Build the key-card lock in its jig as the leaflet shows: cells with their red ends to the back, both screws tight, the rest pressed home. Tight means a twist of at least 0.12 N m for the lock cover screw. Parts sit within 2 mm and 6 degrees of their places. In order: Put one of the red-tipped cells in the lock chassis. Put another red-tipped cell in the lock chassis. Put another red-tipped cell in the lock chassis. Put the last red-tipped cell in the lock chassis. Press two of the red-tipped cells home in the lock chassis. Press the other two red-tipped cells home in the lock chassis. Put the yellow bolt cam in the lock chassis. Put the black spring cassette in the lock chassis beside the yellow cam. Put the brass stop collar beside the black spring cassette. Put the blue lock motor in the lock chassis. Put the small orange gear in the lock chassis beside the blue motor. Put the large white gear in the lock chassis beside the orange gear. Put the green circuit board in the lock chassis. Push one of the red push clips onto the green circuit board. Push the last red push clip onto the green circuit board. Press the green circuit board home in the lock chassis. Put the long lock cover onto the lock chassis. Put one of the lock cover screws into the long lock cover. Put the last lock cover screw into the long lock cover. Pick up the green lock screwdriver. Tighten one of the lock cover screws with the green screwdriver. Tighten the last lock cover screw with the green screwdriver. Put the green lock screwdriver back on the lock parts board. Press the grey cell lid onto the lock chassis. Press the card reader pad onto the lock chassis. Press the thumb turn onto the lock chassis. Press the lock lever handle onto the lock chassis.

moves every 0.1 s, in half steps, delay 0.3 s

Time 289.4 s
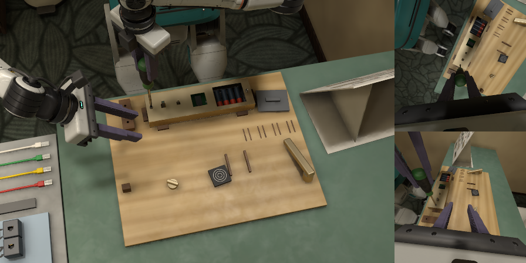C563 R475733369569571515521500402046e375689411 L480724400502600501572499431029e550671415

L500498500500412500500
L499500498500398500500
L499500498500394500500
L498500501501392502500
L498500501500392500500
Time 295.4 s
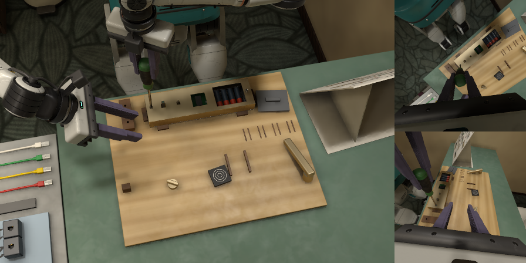C563 R475733369569571515521500402046e375689411 L480725400501600501587499450029e551669416

L500490500500488500500
L500490500500456500500
L500494500500432500500
L500498500500412500500
L500500500500398500500
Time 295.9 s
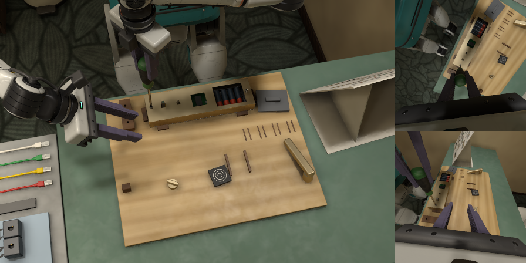C563 R475733369569571515521500402046e375689411 L480723400502600501581499441029e551669416

L500500500501392502500
L498500501501392502500
L500500500500392500500
L498500501500392500500
L498498501500392500500
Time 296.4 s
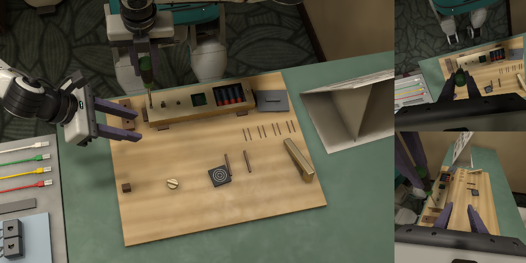C563 R475733369569571515521500402046e375689411 L479723400500600502595500530029e552665417

L500498500500392500500e504472511
L499500498500392500500
L499500498498392501500
L500500500498392501500
L500500500500390500500
